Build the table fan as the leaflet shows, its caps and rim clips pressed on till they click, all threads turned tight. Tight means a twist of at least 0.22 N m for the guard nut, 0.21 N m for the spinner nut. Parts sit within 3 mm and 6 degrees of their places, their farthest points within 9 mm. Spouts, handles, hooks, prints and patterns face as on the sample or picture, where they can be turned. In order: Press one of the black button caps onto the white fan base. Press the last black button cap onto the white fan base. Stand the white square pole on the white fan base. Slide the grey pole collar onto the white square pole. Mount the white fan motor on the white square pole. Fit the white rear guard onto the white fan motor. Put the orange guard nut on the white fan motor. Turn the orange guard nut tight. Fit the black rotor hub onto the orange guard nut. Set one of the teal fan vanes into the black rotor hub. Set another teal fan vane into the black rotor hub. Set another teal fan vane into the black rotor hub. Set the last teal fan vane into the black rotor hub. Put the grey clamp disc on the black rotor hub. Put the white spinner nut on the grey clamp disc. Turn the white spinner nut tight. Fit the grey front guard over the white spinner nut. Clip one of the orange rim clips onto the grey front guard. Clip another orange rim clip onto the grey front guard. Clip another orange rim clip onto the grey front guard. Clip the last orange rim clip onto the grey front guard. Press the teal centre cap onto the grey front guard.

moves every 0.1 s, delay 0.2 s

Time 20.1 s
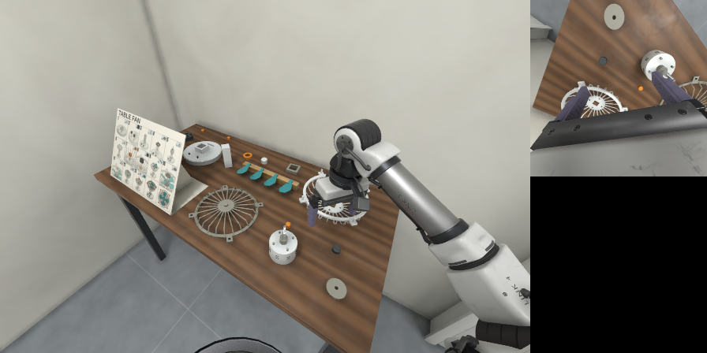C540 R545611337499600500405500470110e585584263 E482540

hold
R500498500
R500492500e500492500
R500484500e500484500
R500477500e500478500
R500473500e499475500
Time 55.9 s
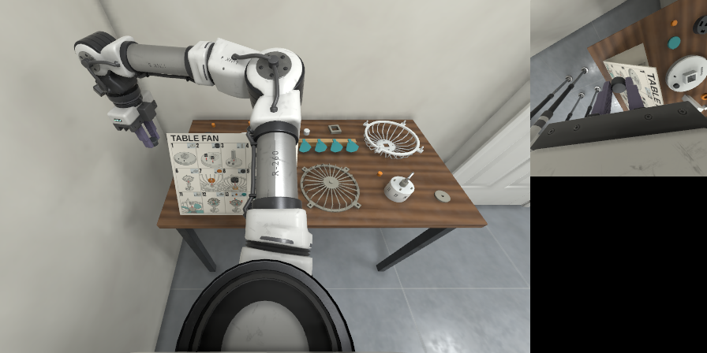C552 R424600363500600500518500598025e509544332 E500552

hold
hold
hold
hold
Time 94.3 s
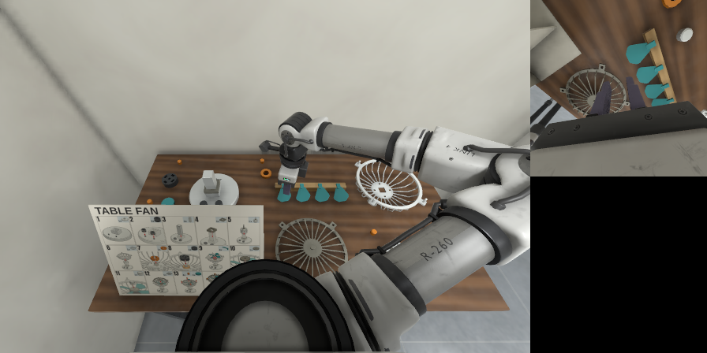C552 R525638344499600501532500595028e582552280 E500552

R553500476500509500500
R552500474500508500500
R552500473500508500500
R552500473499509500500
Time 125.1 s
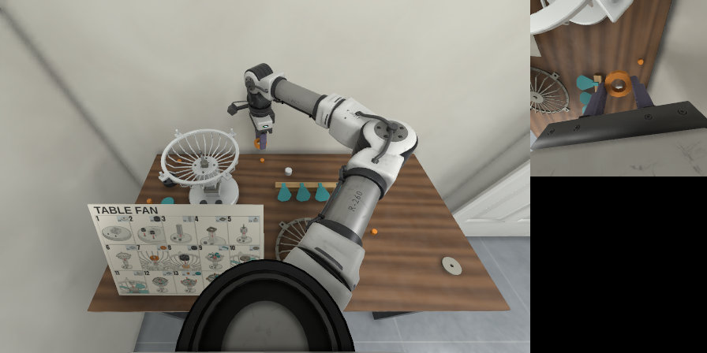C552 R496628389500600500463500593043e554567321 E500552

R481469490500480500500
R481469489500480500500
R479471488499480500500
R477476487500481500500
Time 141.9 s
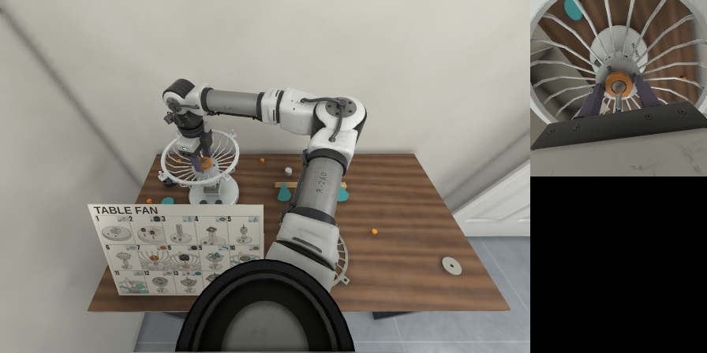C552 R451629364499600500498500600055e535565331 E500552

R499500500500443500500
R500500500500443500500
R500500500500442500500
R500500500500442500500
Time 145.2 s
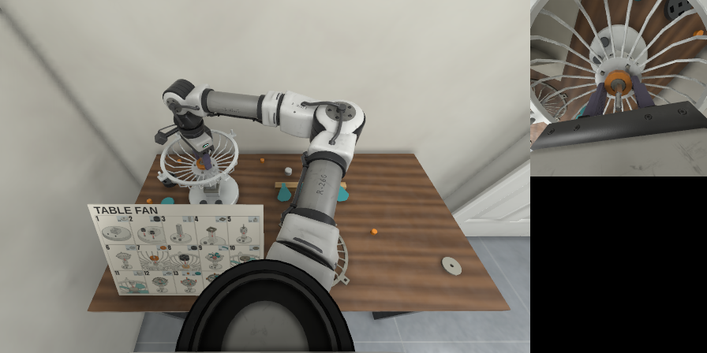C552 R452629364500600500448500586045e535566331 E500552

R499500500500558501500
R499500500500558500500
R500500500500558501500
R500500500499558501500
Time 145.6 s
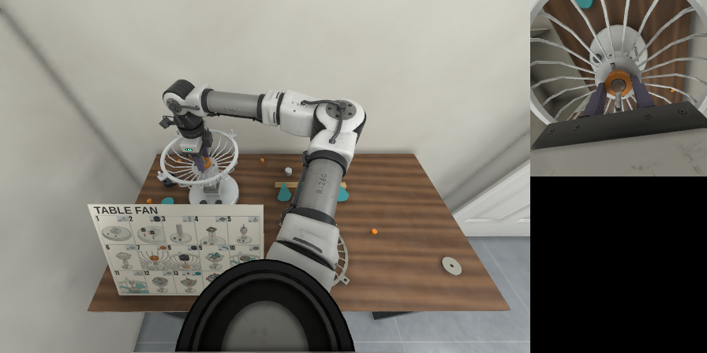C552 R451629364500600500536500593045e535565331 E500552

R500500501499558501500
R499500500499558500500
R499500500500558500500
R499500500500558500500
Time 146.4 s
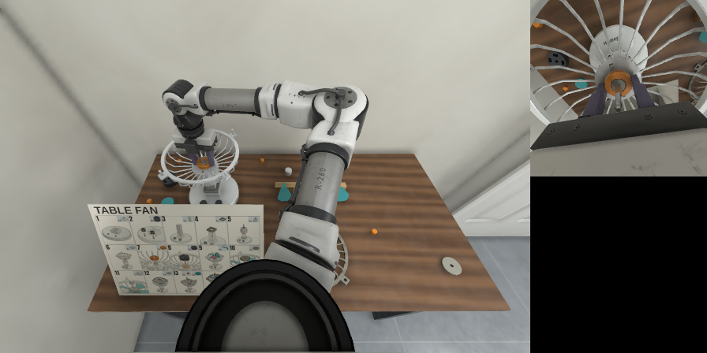C552 R452629364500600500595500468045e534558330 E500552

R499500500500558500500
R499500500500558500500
R500500501500554501500e498493499
R500500501500535501500
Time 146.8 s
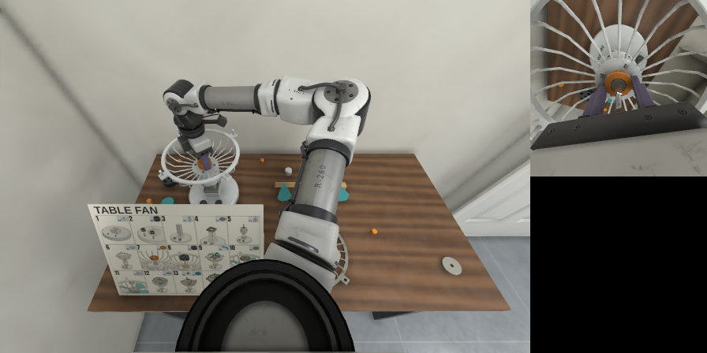C552 R451629364500600499532500405045e533554330 E500552

hold
R500500500501503500500
hold
hold
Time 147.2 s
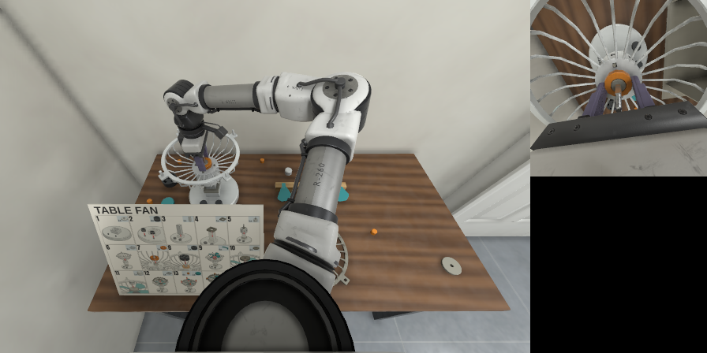C552 R451630364499600499502499400045e533553329 E500552

R500500501500500500510
hold
hold
R500500500
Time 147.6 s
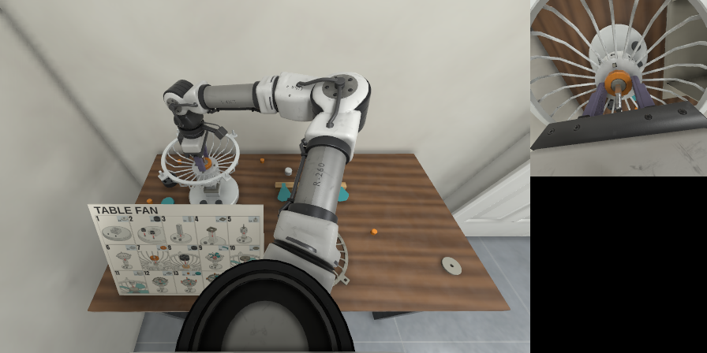C552 R451630364499600499501499400045e533553330 E500552

R500500500501496500500
R500500500501479500500
R500500500500460501500
R500500499500449500500
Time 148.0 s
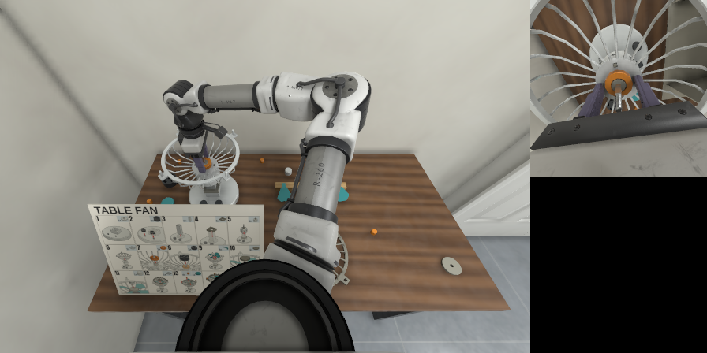C552 R451629365499600500520500402055e533553329 E500552

R500500500500446500500
R500500500500446500500
R500500500500447500500
R500499500501447500500
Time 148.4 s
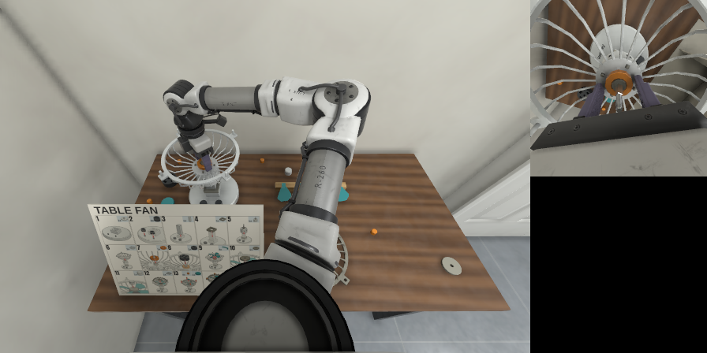C552 R451630364499600499582500442055e534557330 E500552

R500499500500446500500
R500500500500446500500
R500500500500447500500
R500500500500447500500
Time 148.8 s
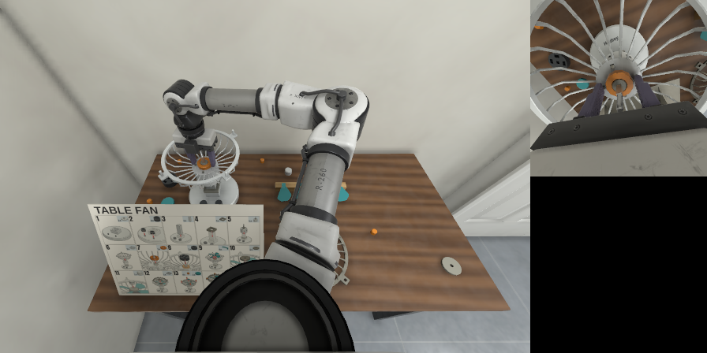C552 R451629364499600499600501505055e534560331 E500552

R500500500500447500500
R500500500500446501500
R500500500500446501500
R500500500501447500500
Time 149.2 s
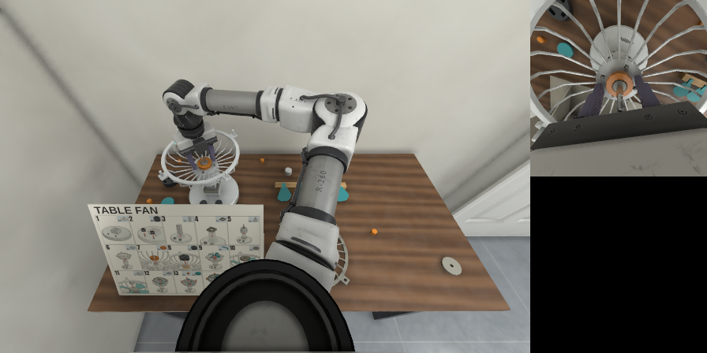C552 R451629364499600499570501572055e535563331 E500552

R500500500501447500500
R500499500500447500500
R501500500500446500500
R500500500500446500500
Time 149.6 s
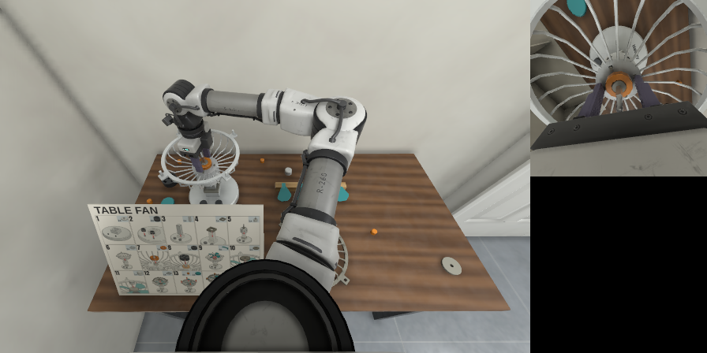C552 R451629364499600500502500600055e535565331 E500552

R500500500500450500500
R499499500500468500500
R500500500500487500500
hold
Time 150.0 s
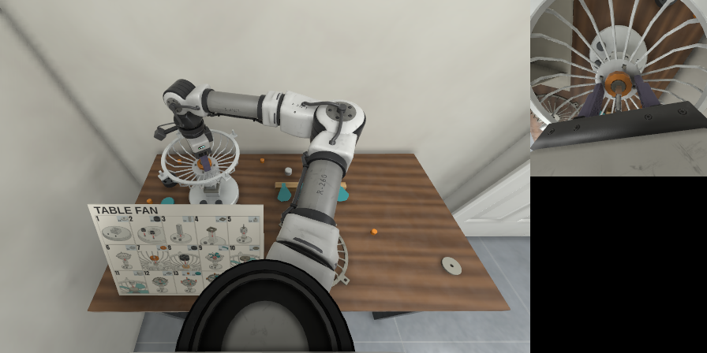C552 R451629364499600500440500580055e535567331 E500552

R500500500500500500460
R500500500500500500460
R500500500500500500460
hold
R500500500500501500460
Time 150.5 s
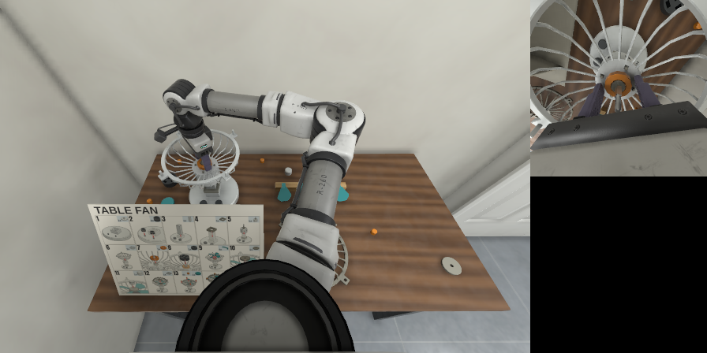C552 R451629364499600500439500579053e535567331 E500552

R500500500500500500490
R500500500500504500490
R500500500500522500490
R500500500500542500500
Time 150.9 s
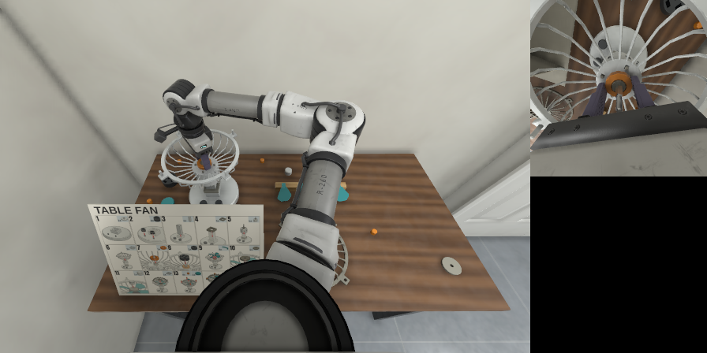C552 R451629364499600500439500580045e535567331 E500552

R500500500500552500500e499497500
R500500500500554500500
R500500500500555500500
R500500500500556500500
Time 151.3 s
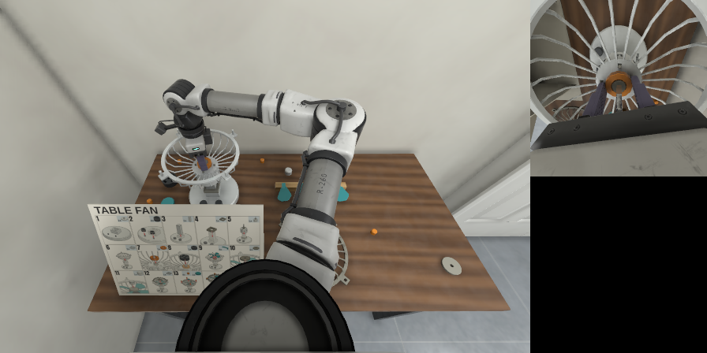C552 R451629364499600500492500600045e535565331 E500552

R500500500500556500500
R500500500499555500500e501497499
R500500500499555501500
R500500499500555501500
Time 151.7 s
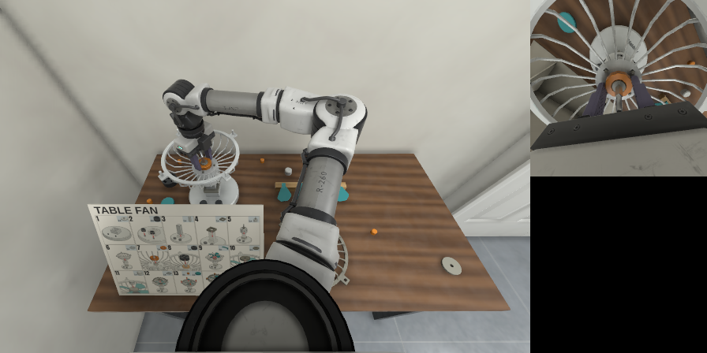C552 R452629364500600500565500576045e535563331 E500552

R499500499500555500500
R499500500499555500500
R499500500499555501500
R499500500500553501500e500496499
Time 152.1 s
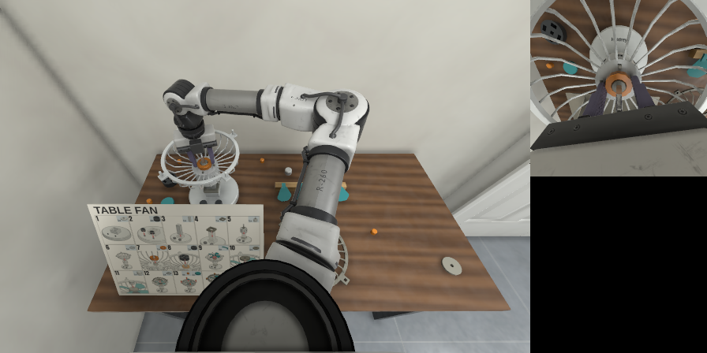C552 R452629364500600500600500509045e534560331 E500552

R499500500500539501500
R499500500500524501500
R499500500500515501500
R499500500500514501500
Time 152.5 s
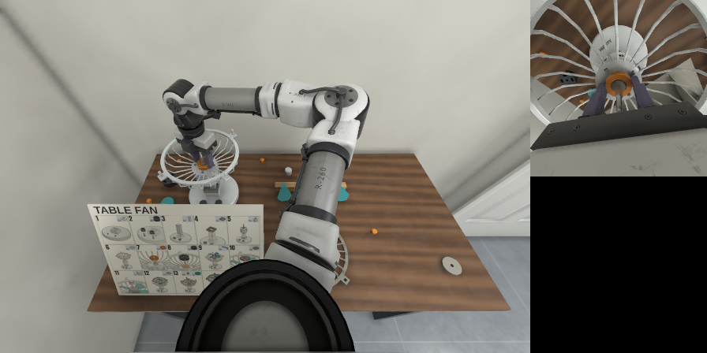C552 R452629364500600500585500448045e534558330 E500552

R499500500500513501500
R499500500500513501500
R499500500500513501500
R499500500500513501500
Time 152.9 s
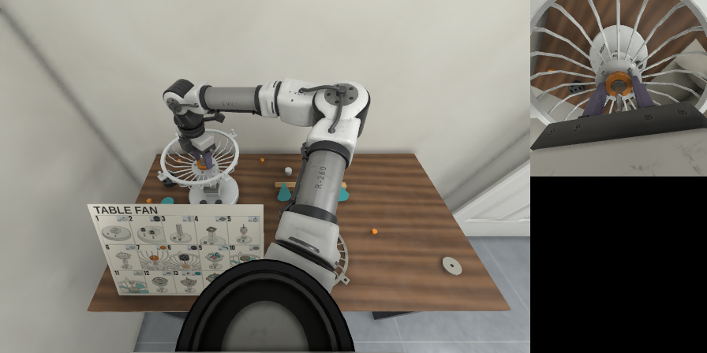C552 R452629364500600500572500431045e534557330 E500552

R498500500500513501500
R498500500500513501500
R499500501501511501500
R500500500500496500500
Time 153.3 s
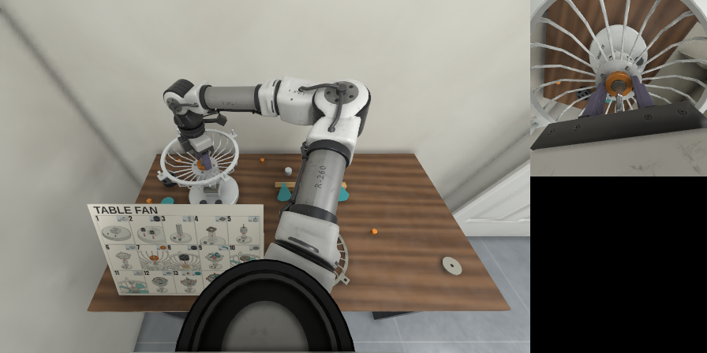C552 R452629364500600499561499420045e534556330 E500552

hold
hold
hold
hold
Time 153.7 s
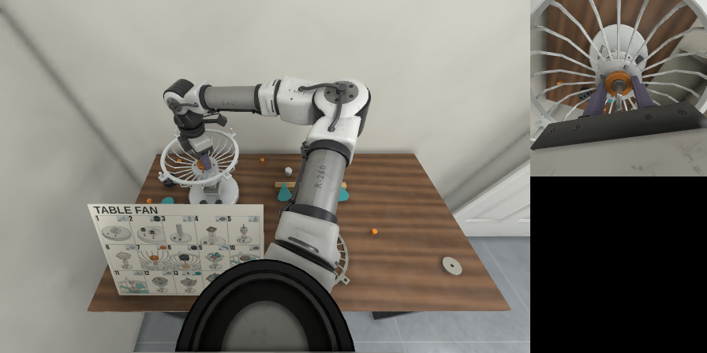C552 R452629364499600499561500421044e534556330 E500552

R501500500500503500500
R501500500500506500500
hold
R500500500
R500500500500501499500
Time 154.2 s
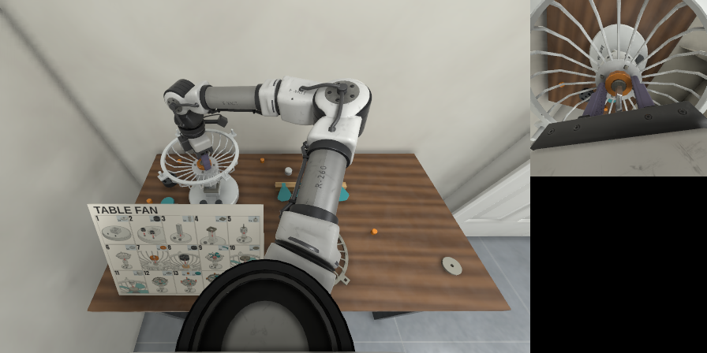C552 R452629364499600499557500418044e534556330 E500552

hold
hold
R500500500500503500500
R500500500500506500500
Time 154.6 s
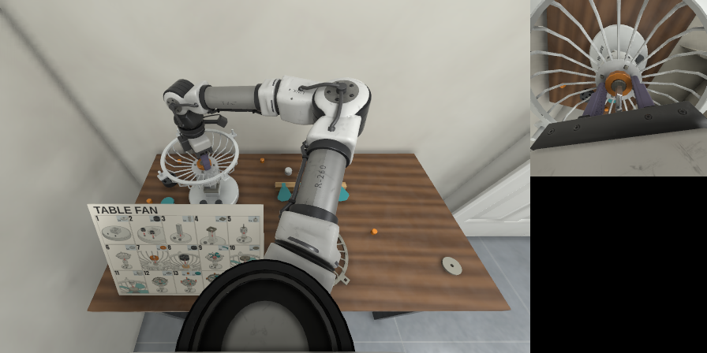C552 R452629364499600500557500418044e534556330 E500552

hold
hold
hold
R500500500500502500514
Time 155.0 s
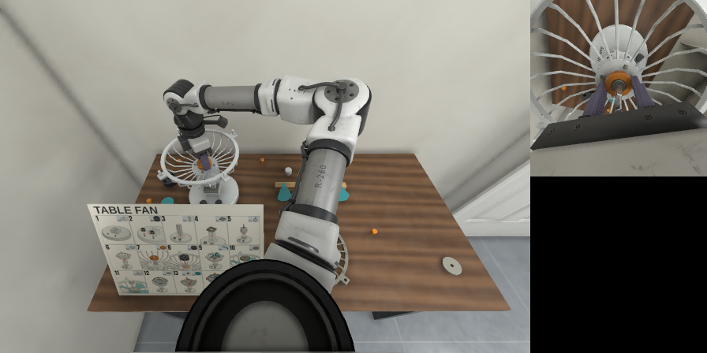C552 R452629364499600500554500416044e534555330 E500552

hold
hold
hold
hold
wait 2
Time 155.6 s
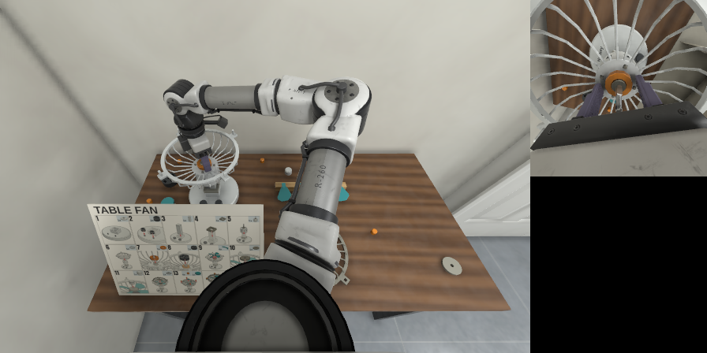C552 R452629364499600500552500415058e534555330 E500552

hold
R500489500
R500477500
R500463500
R501457500499499500500
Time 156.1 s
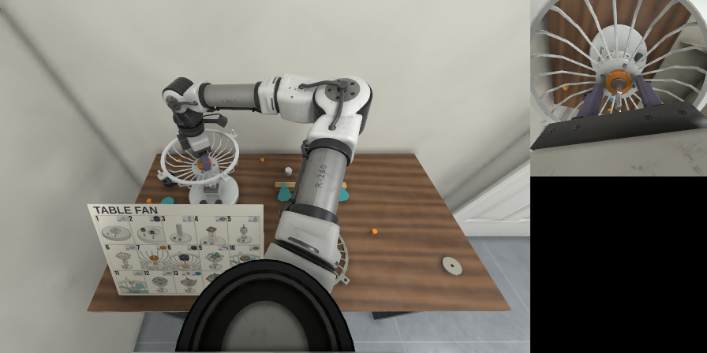C552 R452623364499600500552500415058e534553329 E500552

R503459507500497500500
R505466515500494499500
R506474518500493499500
R506481516500495500500
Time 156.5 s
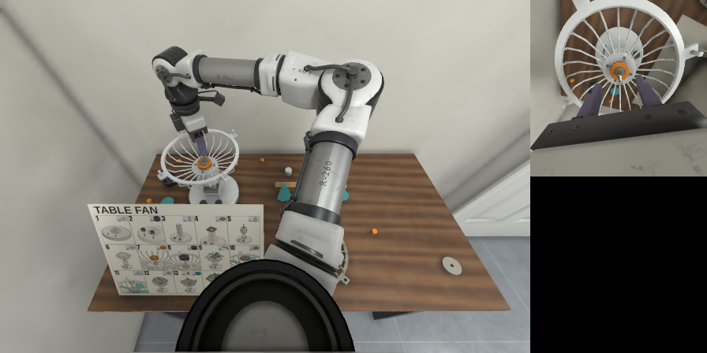C552 R453609367500600500556500417058e533546327 E500552

R504490510501497500500
R502496504
hold
hold
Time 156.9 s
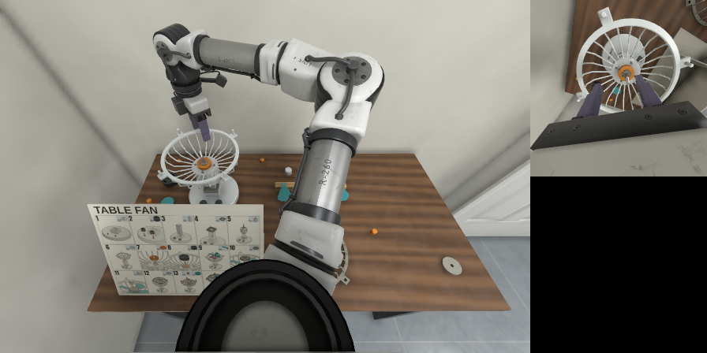C552 R455604372500600500560500420058e532545327 E500552

hold
B499503500
B497508500
B495515500
B494521500
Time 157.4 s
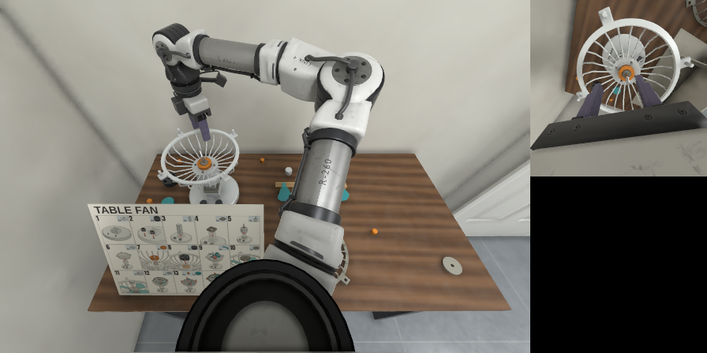C552 R455604372500600500560500420058e533545327 E500552

B492527500
B490531500
B489535500
B488539500
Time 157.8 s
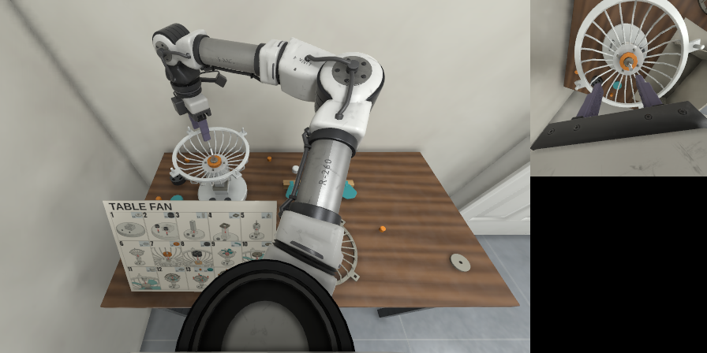C552 R455604372500600500560500420058e532545326 E500552

B487542500
B486544500
B486544500
B486544500
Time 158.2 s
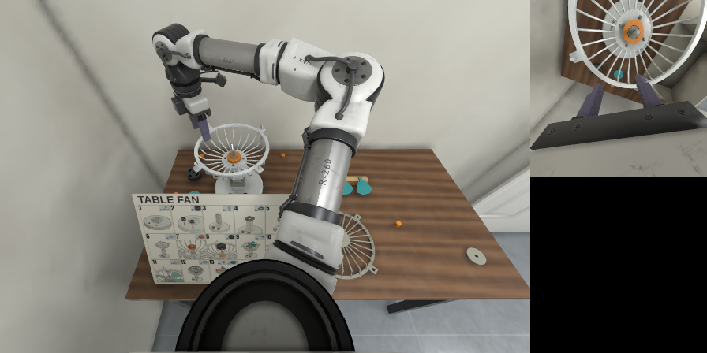C552 R455604372500600500560500420058e533545327 E500552

B486543500
B487541500
B488538500
B489535500
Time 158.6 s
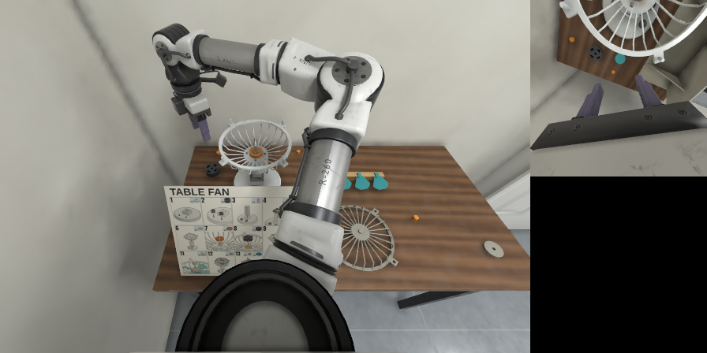C552 R455604372500600500560500420058e533545327 E500552

B490531500
B492526500
B494520500
B496514500
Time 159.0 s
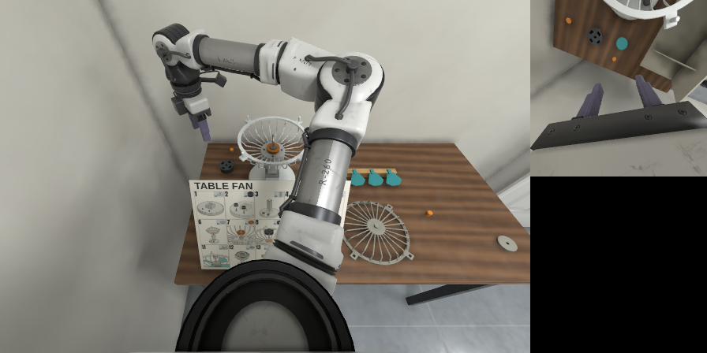C552 R455604372500600500560500420058e533545327 E500552

B497508500
hold
hold
hold
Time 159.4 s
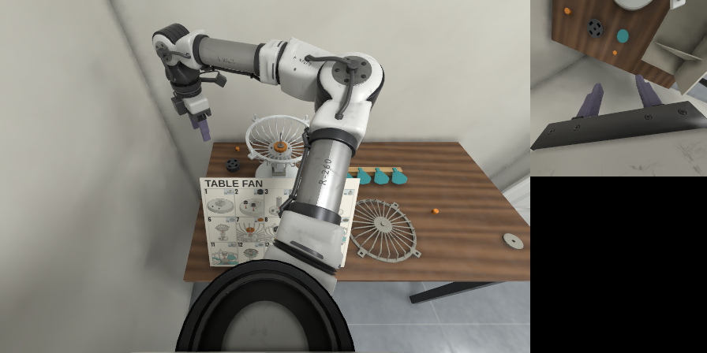C552 R455604372500600500560500420058e533545327 E500552

hold
hold
R502511505500500500520
R505523512501500499500
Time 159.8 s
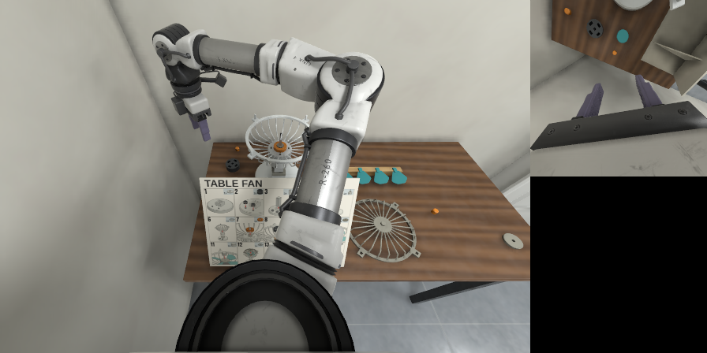C552 R455604372500600500560500420058e533545327 E500552

R507536519502499498500
R508544523503498497500
R510549525503497496500
R510549525504497496500
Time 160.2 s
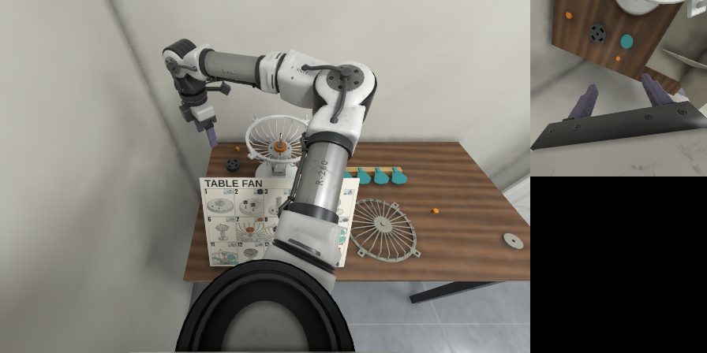C552 R457617378503600502561500421078e532551329 E500552

R510549525505497495500
R510549525505497495500
R510549525504497495500
R510549525504498495500
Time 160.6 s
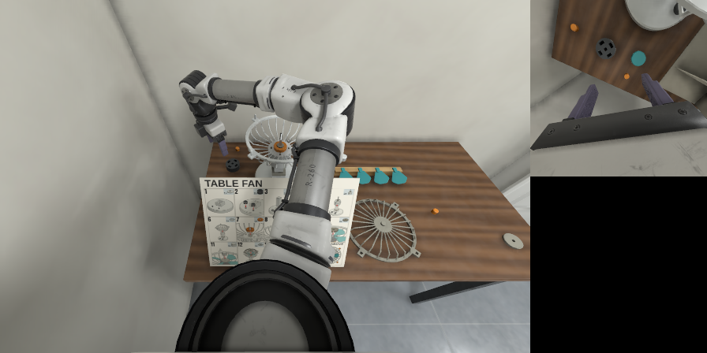C552 R461637388509599508565500424078e528560333 E500552

R509548525504498496500
R509546523504498496500
R507539519
R505528514502499499500
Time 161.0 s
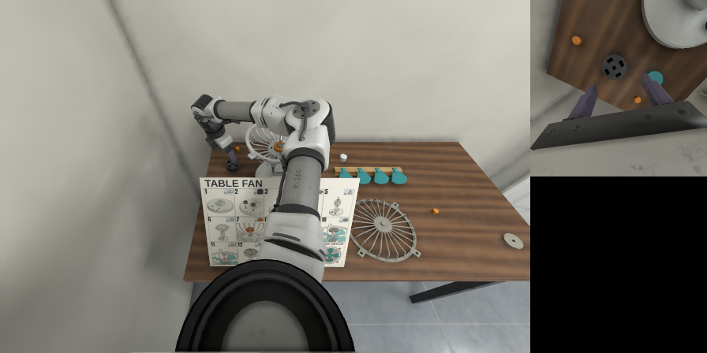C552 R465657398515598513567499426078e522571336 E500552

R502514507
R501505502
R500500500
hold
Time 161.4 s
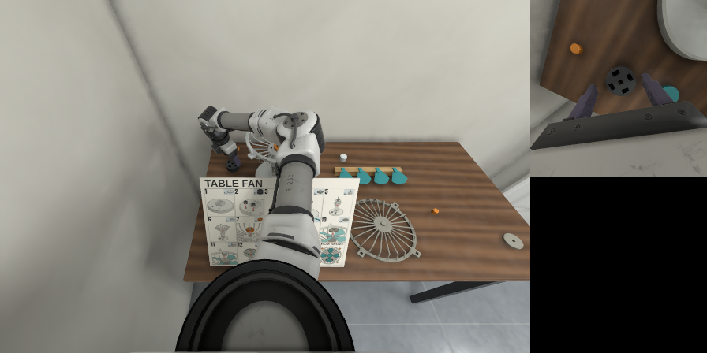C552 R467665402516598515568500426078e520576337 E500552

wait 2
R500511498
R499522497
R499525497
R500519499
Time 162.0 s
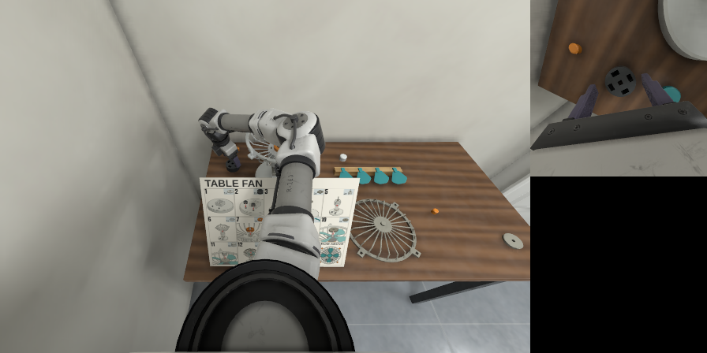C552 R467669401516598515568500426078e520578337 E500552

R501510500
hold
hold
R499500500500500500460
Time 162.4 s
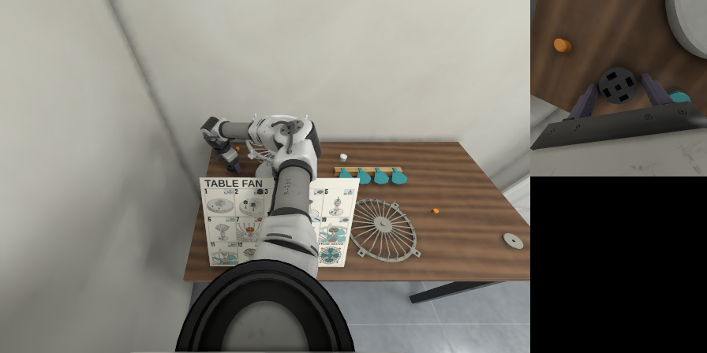C552 R466674401516598515568500426078e519581337 E500552

R500500500500500500460
R500500500500500500460
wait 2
R500500500500500500460
R500500500500500500490
R500500500500500500490
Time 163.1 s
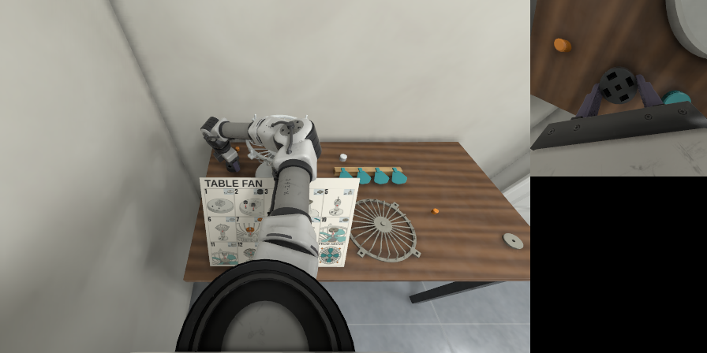C552 R467674401516598515568500426059e519581337 E500552

R500500500500500500490
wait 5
R500487499
R500473499500499500500
R500456500500498500500
R500448500500496500500
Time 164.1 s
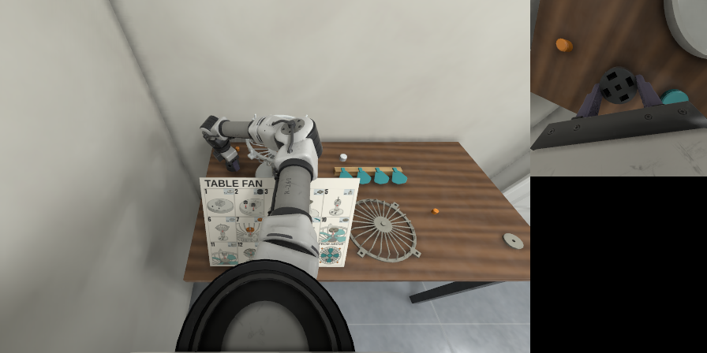C552 R467667400516598515568500427059e520578336 E500552

R501443499499493500500
R504443498499491500500
R507443497499490500500
R510444496500490500500
